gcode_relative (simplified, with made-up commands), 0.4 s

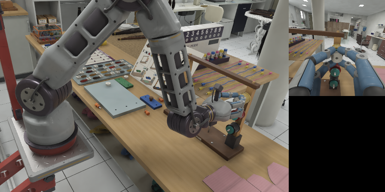R 802 -335 251, 100 -1 -3, 0 -99 12, 3, tips 19 -10 146, 18 9 146, -18 10 146, -18 -9 146. Base. Camera 119 -678 648, 54 67 -51, 81 -59 8

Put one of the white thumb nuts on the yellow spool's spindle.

G91 G1 X0.8 Y0.1 Z0.3 A50.0 B-0.1 C-1.5 S6.4
M100 (thumb) 0.1 -2.0 0.0
M100 (index) 0.0 1.3 0.2
M100 (middle) 0.0 1.0 0.0
